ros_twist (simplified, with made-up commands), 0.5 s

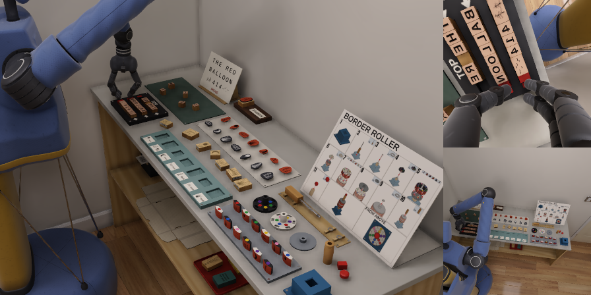R 425 208 46, -7 2 -100, -97 25 7, 23, tips 0 -23 176, 15 23 178, -15 23 178. Base. Camera 147 -1937 1065, 27 81 -52, 95 -32 0

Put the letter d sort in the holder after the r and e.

twist: {linear: {x: 0.026, y: -0.014, z: 0.049}, angular: {x: 0.02, y: -0.02, z: 0.26}}
gripper: {position: 0.029}
thumb: {thumb_x: 0.000, thumb_y: 0.007, thumb_z: -0.005}
index: {index_x: 0.000, index_y: 0.002, index_z: 0.000}
middle: {middle_x: 0.000, middle_y: 0.004, middle_z: 0.000}
cmd_vel: {linear: {x: 0.000, y: 0.000}, angular: {z: 0.000}}
